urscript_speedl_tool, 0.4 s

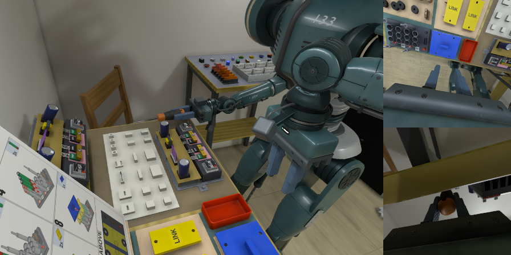R -28 487 801, -93 5 -37, 37 -2 -93, 32. L 178 319 328, 0 100 0, -35 0 94, 34. Base. Camera 534, 4 56 83, 100 -6 0

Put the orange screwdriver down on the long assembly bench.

speedl(in_tool([0.070, -0.009, -0.013, 0.09, -0.01, -0.04]), a=5) # right
rq_move(209) # right
speedl(in_tool([0.000, 0.000, 0.000, 0.00, 0.00, 0.00]), a=5) # left
rq_move(175) # left
set_base([0.000, 0.000, 0.000])
